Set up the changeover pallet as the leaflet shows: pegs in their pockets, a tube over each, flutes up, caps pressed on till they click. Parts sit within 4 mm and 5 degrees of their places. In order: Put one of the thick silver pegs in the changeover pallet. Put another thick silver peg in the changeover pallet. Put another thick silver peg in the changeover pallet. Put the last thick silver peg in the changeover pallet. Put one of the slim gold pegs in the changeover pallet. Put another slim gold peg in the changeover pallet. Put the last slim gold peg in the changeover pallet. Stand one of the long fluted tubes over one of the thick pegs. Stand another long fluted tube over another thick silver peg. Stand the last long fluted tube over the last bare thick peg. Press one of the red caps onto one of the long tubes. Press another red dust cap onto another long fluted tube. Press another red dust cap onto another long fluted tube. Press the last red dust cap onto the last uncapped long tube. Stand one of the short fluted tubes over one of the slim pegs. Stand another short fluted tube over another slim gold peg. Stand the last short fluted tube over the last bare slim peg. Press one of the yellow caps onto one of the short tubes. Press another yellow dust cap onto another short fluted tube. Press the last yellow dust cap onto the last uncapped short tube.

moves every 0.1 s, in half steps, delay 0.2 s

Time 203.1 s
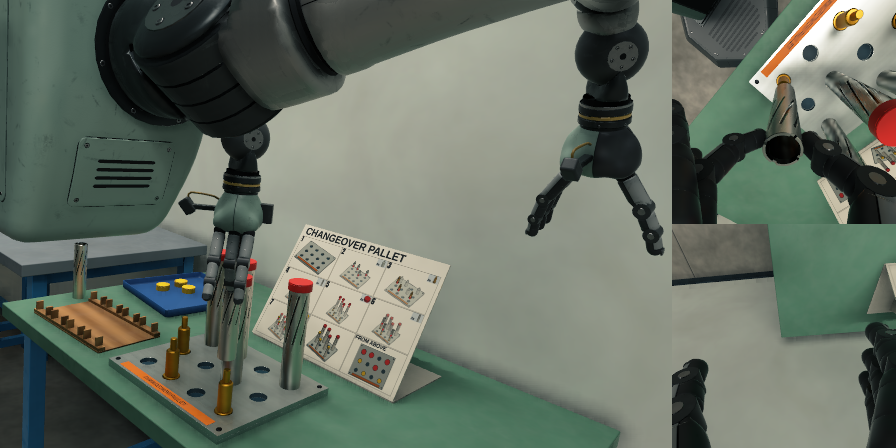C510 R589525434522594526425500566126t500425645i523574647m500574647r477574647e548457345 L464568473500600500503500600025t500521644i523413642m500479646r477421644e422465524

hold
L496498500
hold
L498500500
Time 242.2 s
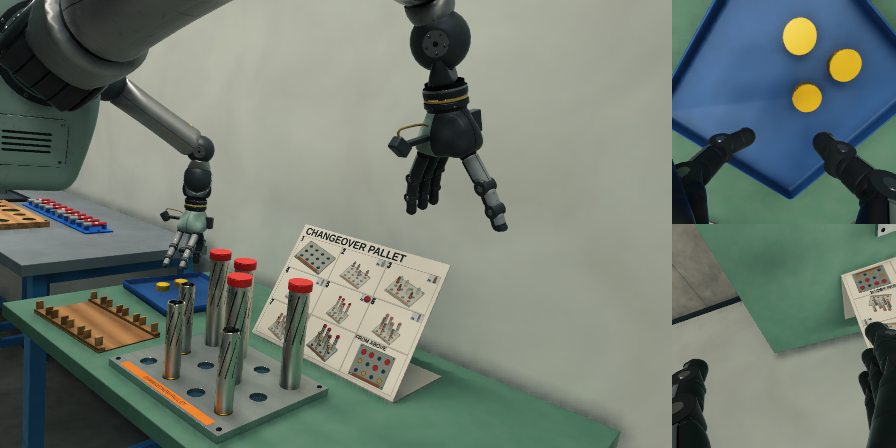C510 R546525449528594519444500583126t500425645i523574647m500574647r477574647e484457373 L410608630500600499520501598049t500534644i523398630m500468646r477398629e357494603

L498520502
hold
hold
hold
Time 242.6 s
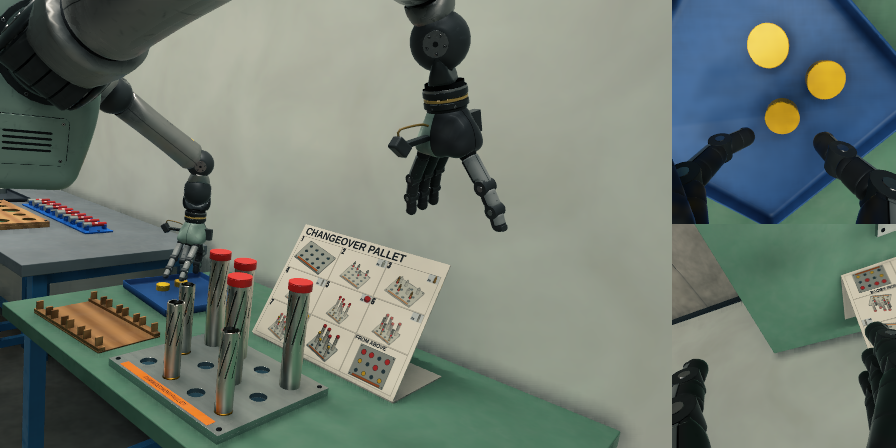C510 R546525449528594519444500583126t500425645i523574647m500574647r477574647e484457373 L410615634500600499520501598049t500534644i523398630m500468646r477398629e359498603

hold
hold
L500498496
hold
hold
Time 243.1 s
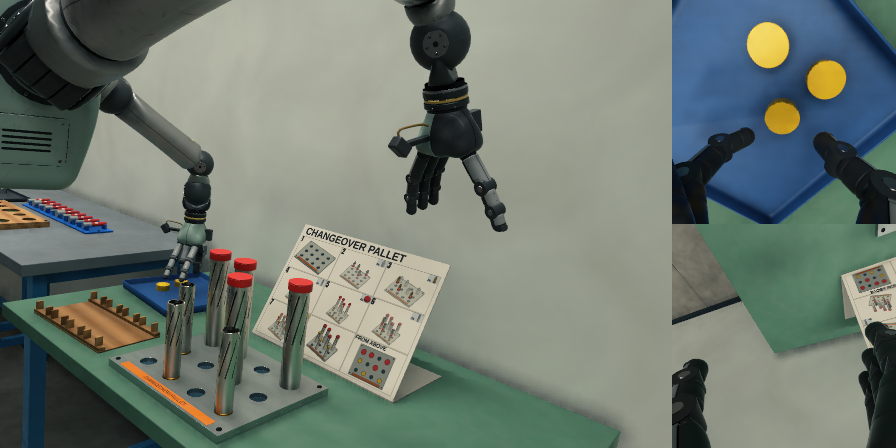C510 R546525449528594519444500583126t500425645i523574647m500574647r477574647e484457373 L410615634500600500520500598049t500534644i523398630m500468646r477398629e359498603

hold
L498512498
L496526498502500500500
L496534498
L498536498
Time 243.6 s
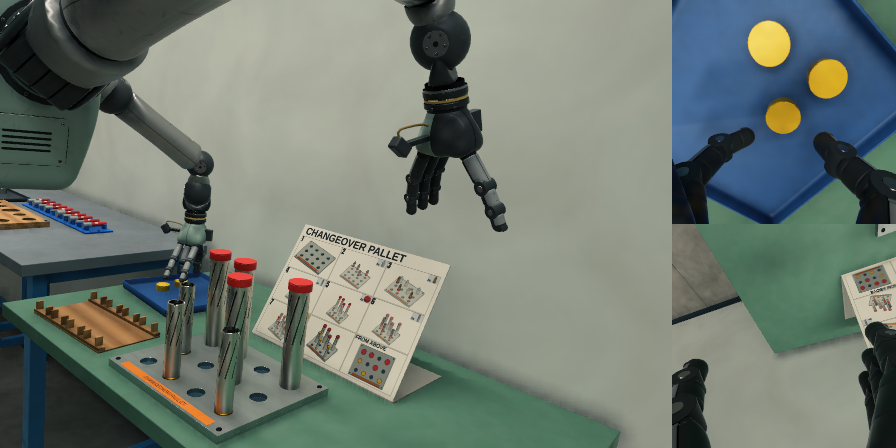C510 R546525448528594519444500583126t500425645i523574647m500574647r477574647e484457373 L410617634500600500520500598049t500534644i523398630m500468646r477398629e360499603

L498530498
L498522498t500499501m500501501
L500512498t500495501m500504501
L498504498t500492500m500508500
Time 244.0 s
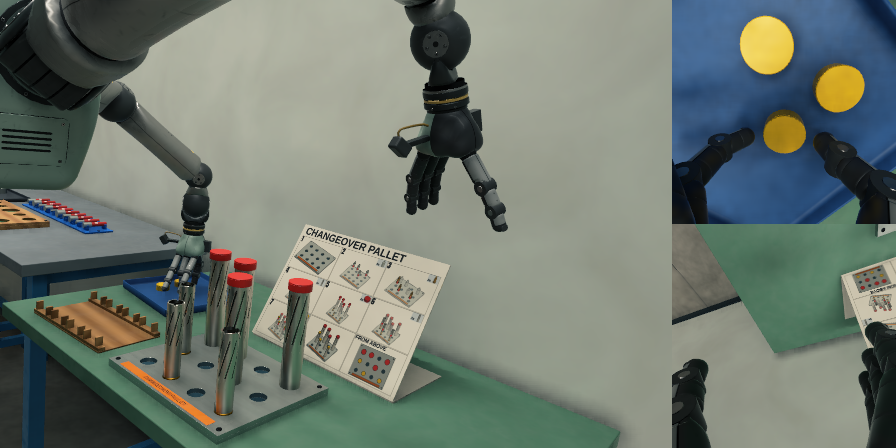C510 R546525449528594519444500583126t500425645i523574647m500574647r477574647e484457373 L409624634500600500519500598049t500534644i523398630m500468646r477398629e362504602

L498500498t500489500m500511500
Lt500497499m500504499
Lt500487496i500501501m500518494r500503503
Lt500478491i500504503m500533485r500506505
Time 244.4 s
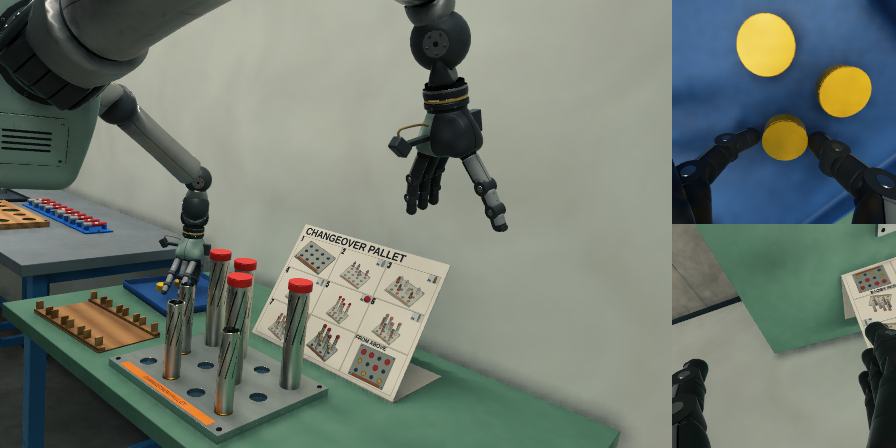C510 R546525448528594519444500583126t500425645i523574647m500574647r477574647e484457373 L409625633500600500520500598035t500527645i523398630m500474647r477398629e363504602

Lt500470487i500507506m500542478
Li500507505r500506505
L498494498i500506505r500506505
L500476496i500507505m500541478r500507505
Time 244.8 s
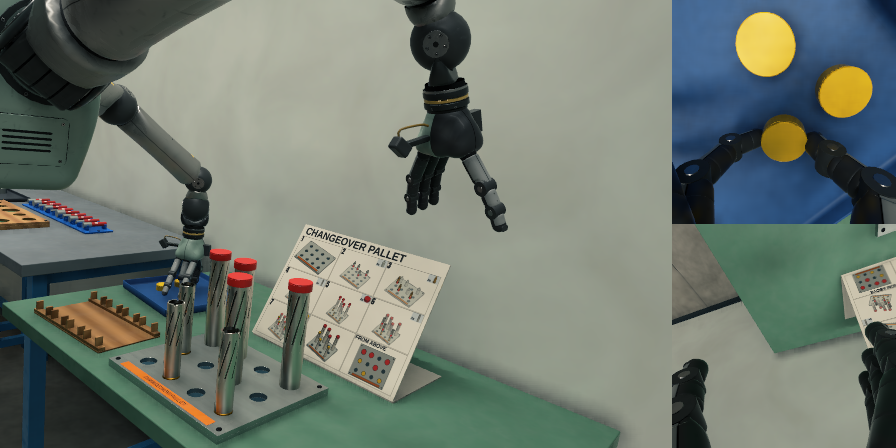C510 R546525449528594519444500583126t500425645i523574647m500574647r477574647e484457373 L409626634500600500520500598030t500525644i523403634m500477645r477403634e363504602

L501456490i500507504r500506504
L508440469
L517434449i500505503r500505503
L523434430i500507504r500505503
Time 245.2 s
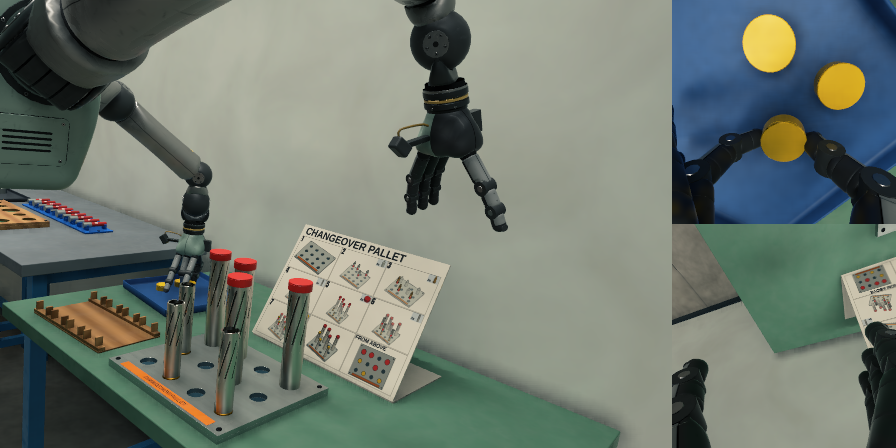C510 R546525449528594519444500583126t500425645i523574647m500574647r477574647e484457373 L410619632500600501520499598030t500524644i523412640m500477645r477410639e358499603

L527436420e492468503
L529436416r500504502e502466502
L527436416
L529436416
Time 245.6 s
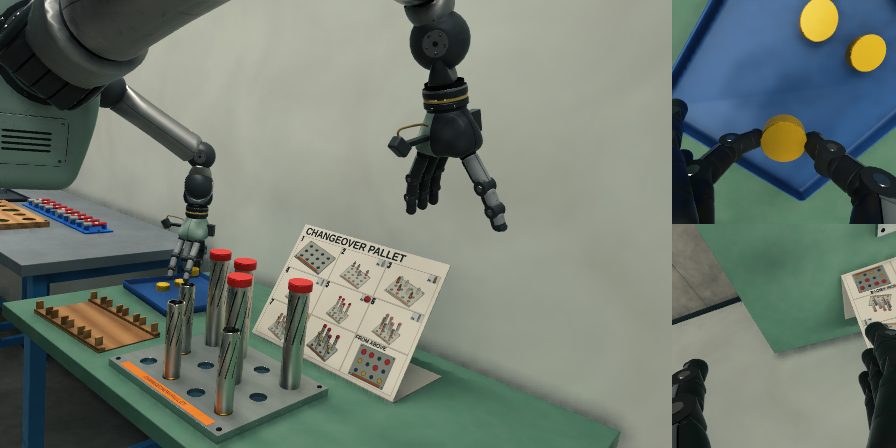C510 R546525448528594519444500583126t500425645i523574647m500574647r477574647e484458373 L415605616500600501520499598030t500524644i523418644m500477645r477415642e355492604

L529438416498500500500i500502500r500503501
L529436416
L527438416i500502501r500503501
L528436414r500503501
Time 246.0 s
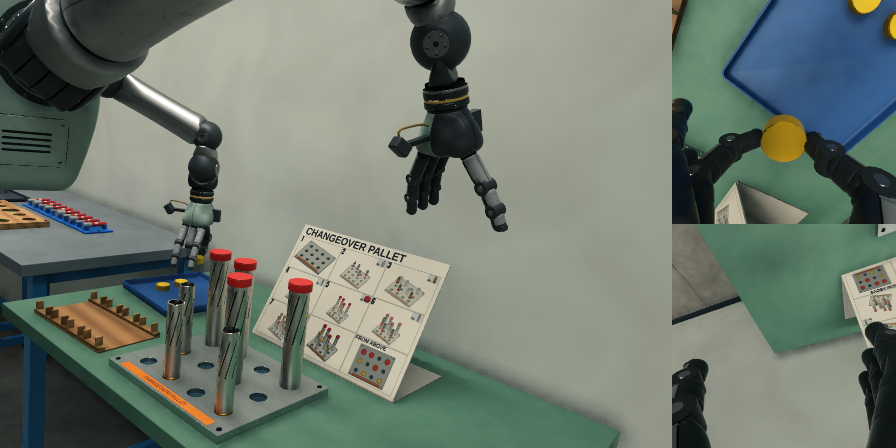C510 R546525448528594519444500583126t500425645i523574647m500574647r477574647e484457373 L422591598500600501520499598030t500524644i523421644m500477645r477419644e357487604

L529436416e549456491
L529438416e555434486
L529442416e561434480
L530448410e565452478
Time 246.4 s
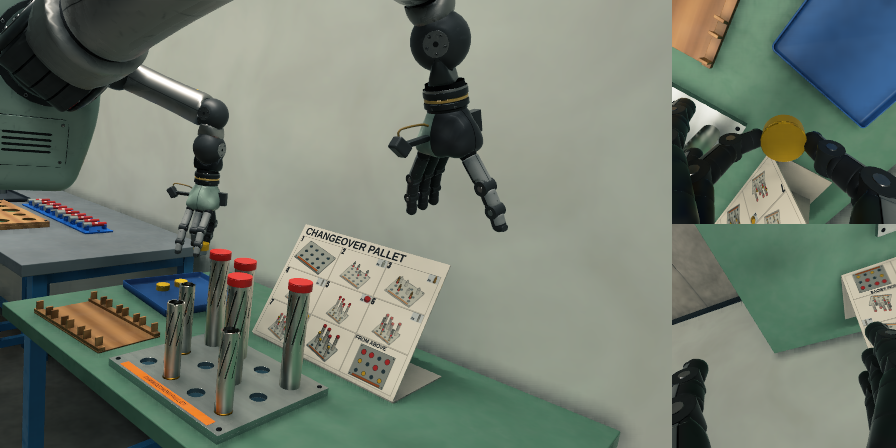C510 R546525448528594519444500583126t500425645i523574647m500574647r477574647e484457373 L428577579500600501520499598030t500524644i523422645m500477645r477422645e366477602

L530456406498500500500e570450469
L532466402e576454463
L534476402500500498500e578472461
L533484400e581488459
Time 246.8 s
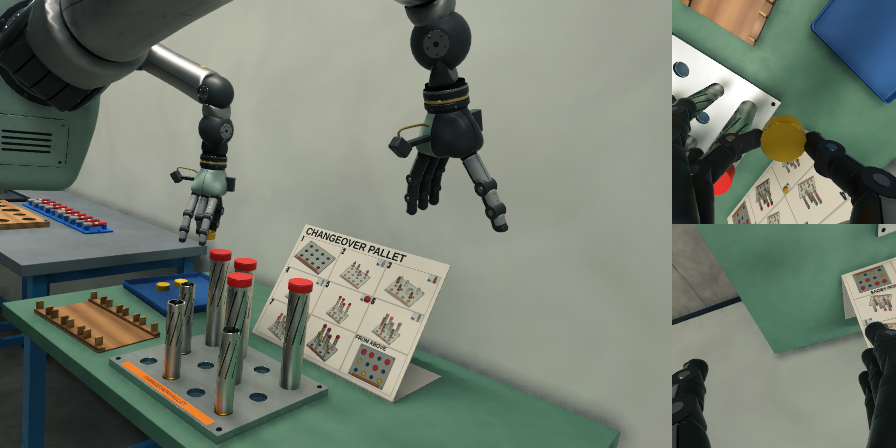C510 R546525448528594519444500583126t500425645i523574647m500574647r477574647e484457373 L435567559500600501520500598030t500524644i523422645m500477645r477422645e382466595

L532490400e583494452
L531496398498500500500e583500448
L533498398e582502440
L533500398e580502435
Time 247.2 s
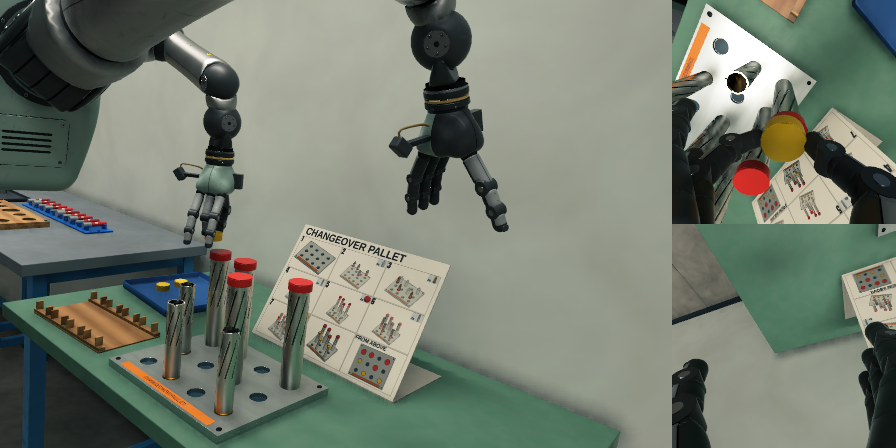C510 R546525448528594519444500583126t500425645i523574647m500574647r477574647e484458373 L443564537500600501520499598030t500524644i523422645m500477645r477422645e400463584

L531500398e574504431
L531498398e569506425
L531498398e563492416
L533498398e556482408
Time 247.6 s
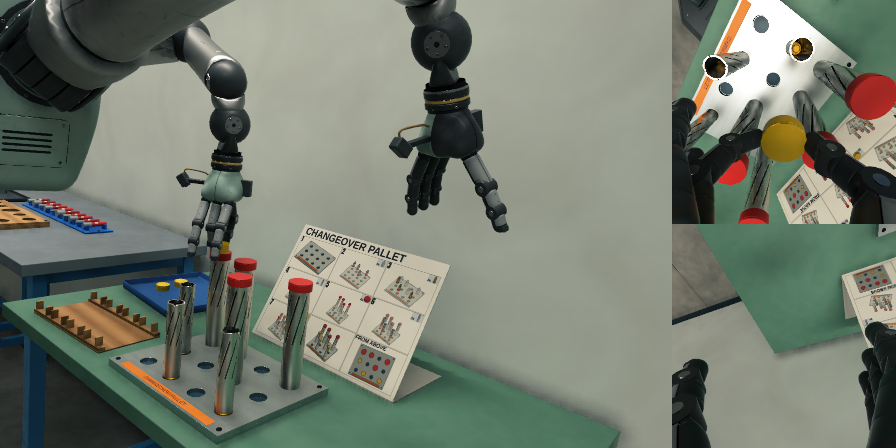C510 R546525448528594519444500583126t500425645i523574647m500574647r477574647e484458373 L450564515499600501520499598030t500524644i523422645m500477645r477422645e417464568

L533500400e550492409
L533500398e546504409
L530502400e540512411
L527520416e533522422
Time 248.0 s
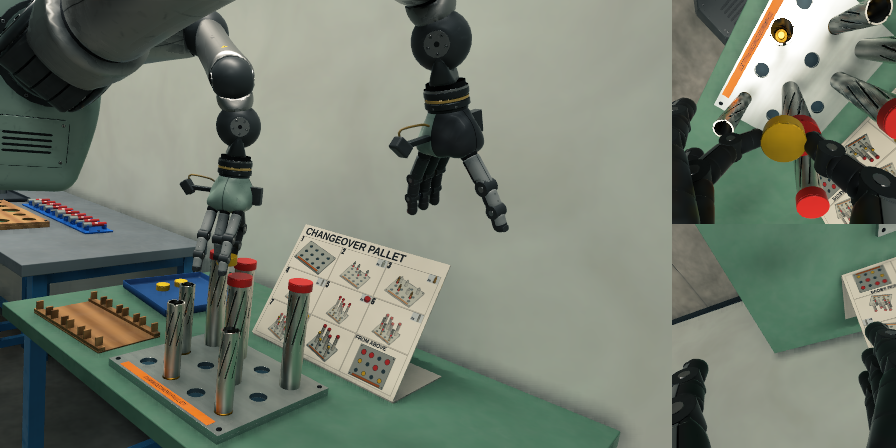C510 R546525448528594519444500583126t500425645i523574647m500574647r477574647e484457373 L458564492499600501520499598030t500524644i523422645m500477645r477422645e428462547

L519540431e530544436
L509544461e522548463
L501536488
L498520500
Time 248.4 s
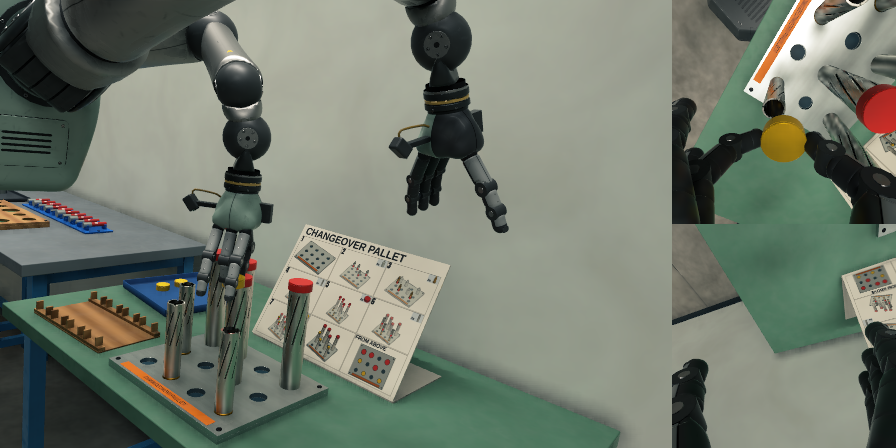C510 R546525448528594519444500583126t500425645i523574647m500574647r477574647e484457373 L464570474499600501520500598030t500524644i523422645m500477645r477422645e434469533

hold
L496498500500500498500
hold
L498502500
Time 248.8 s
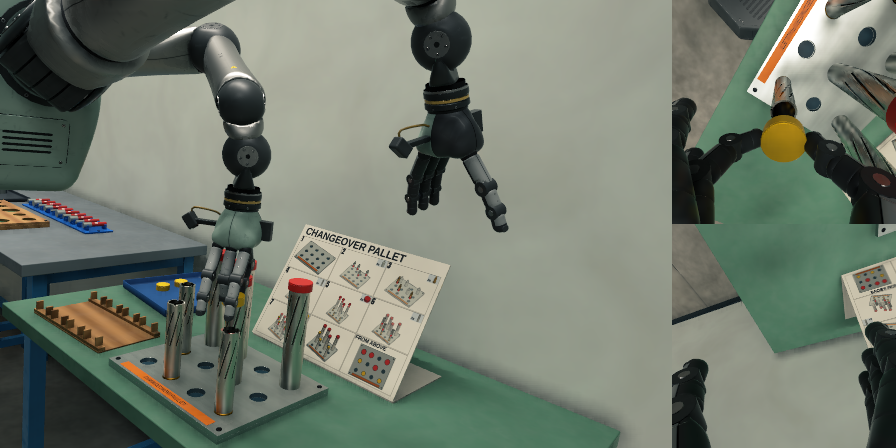C510 R546525448528594519444500583126t500425645i523574647m500574647r477574647e484457373 L464574474499600501520500598030t500524644i523422645m500477645r477422645e435471533

L498516502498500500500
L496530502496500504500
L494538504
L496540502
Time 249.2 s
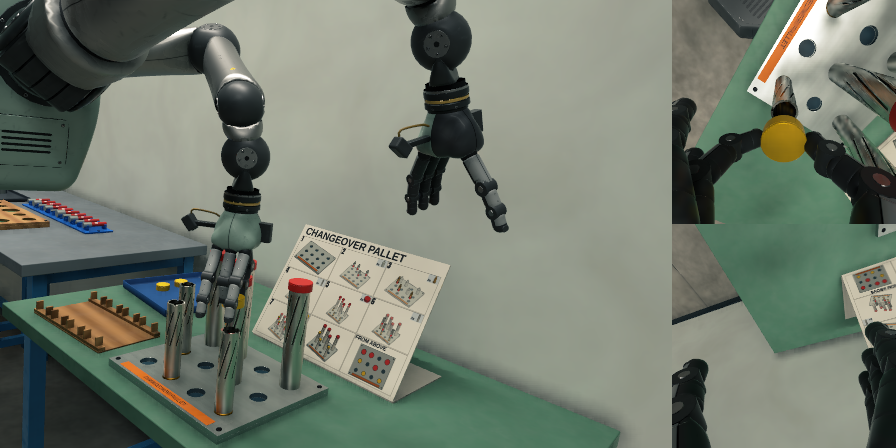C510 R546525448528594519444500583126t500425645i523574647m500574647r477574647e484457373 L464576474499600500520500598030t500524644i523422645m500477645r477422645e435474533

L496532500
L496520498
L496514500
L496512502
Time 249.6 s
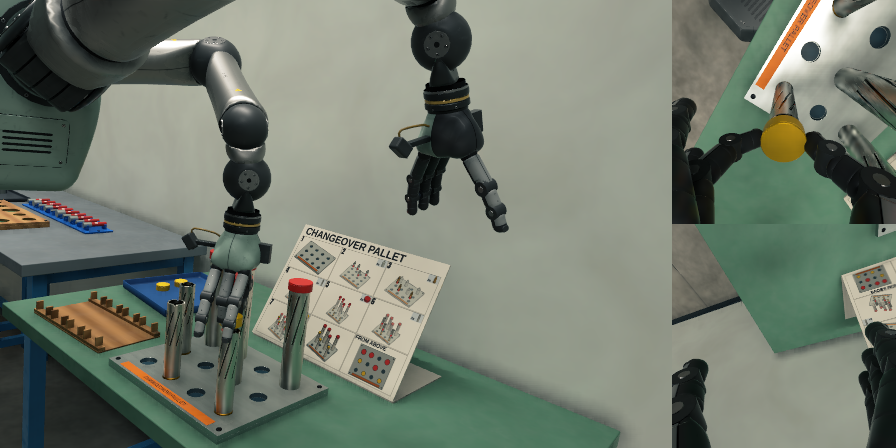C510 R546525448528594519444500583126t500425645i523574647m500574647r477574647e484457373 L464584474497600499519501598030t500524644i523422645m500477645r477422645e436479532

L498512502
L498512500
L498512500
L496510500
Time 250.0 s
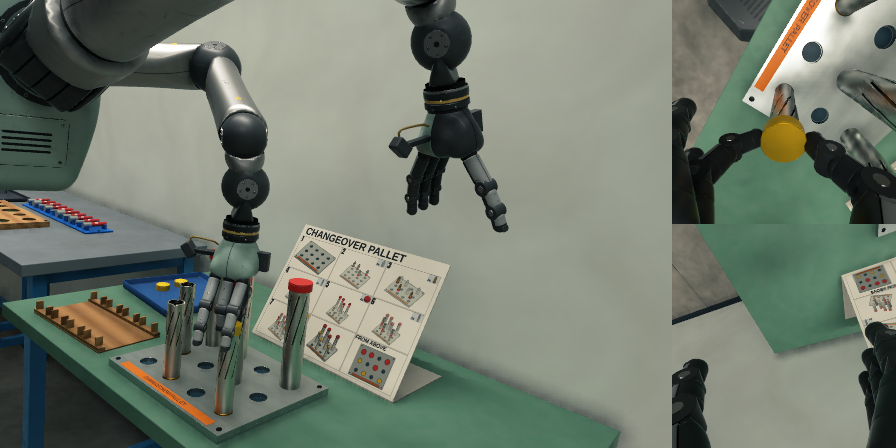C510 R546525448528594519444500583126t500425645i523574647m500574647r477574647e484457373 L464587474497600499520501598030t500524644i523422645m500477645r477422645e437481532

L496506500
hold
L496500500
L496498500
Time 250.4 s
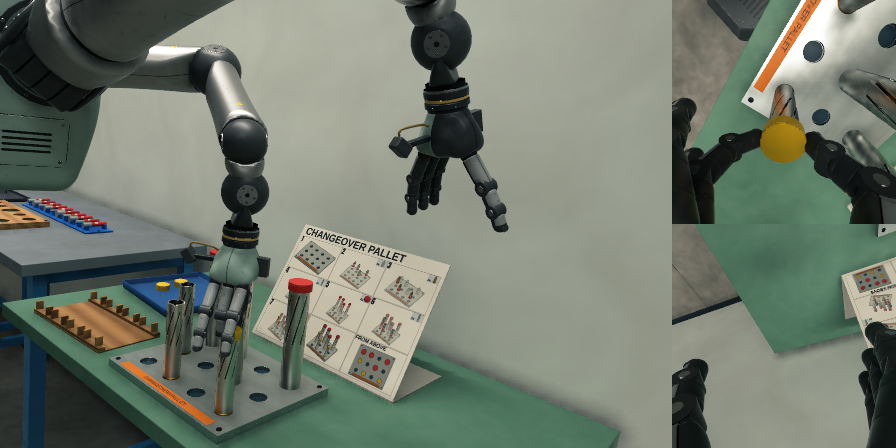C510 R546525448528594519444500583126t500425645i523574647m500574647r477574647e484457373 L464589474498600499519501598030t500524644i523422645m500477645r477422645e437482532

hold
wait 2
L496496502t500485495m500523492
Lt500499500m500501500
Lt500501500m500499500
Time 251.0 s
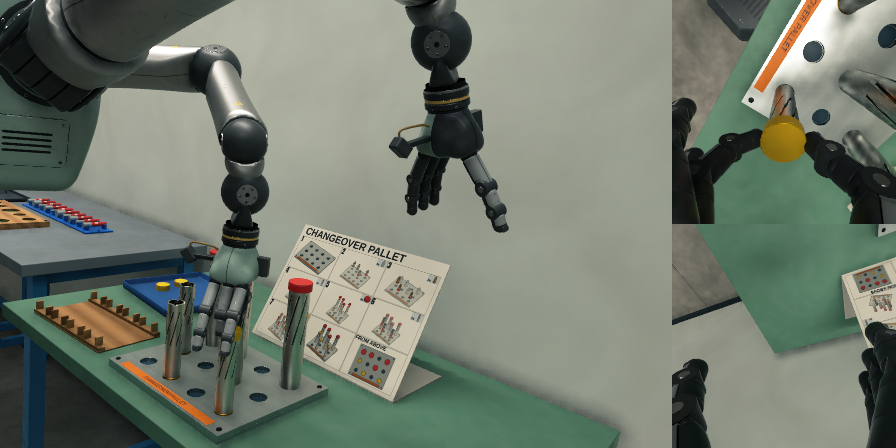C510 R546525448528594519444500583126t500425645i523574647m500574647r477574647e484457373 L464589474498600499519501598031t500524644i523422645m500476646r477422645e437482532

hold
Lt500501500
L498494500m500500499
L496478500t500505500i500498499m500496500r500498499
L496456500t500509500i500487493m500493500r500488494
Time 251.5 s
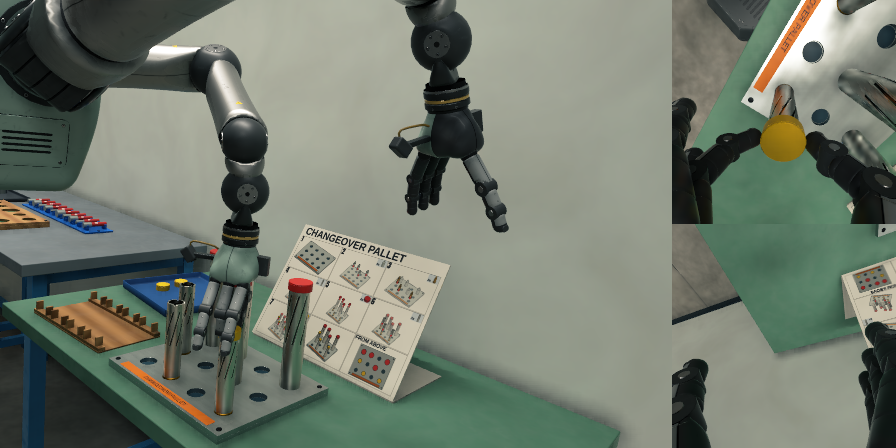C510 R546525448528594519444500583126t500425645i523574647m500574647r477574647e484457373 L464588474497600499519501598036t500527644i523422645m500474646r477422645e437481532

L496438500500498500500i500483490r500483491e494460502
L496426502500494500500t500505501i500483489m500496501r500486492e491452509
L489420517500490500500i500489492r500488491e486452525
L480422537500486500500i500492493r500491493e479454543
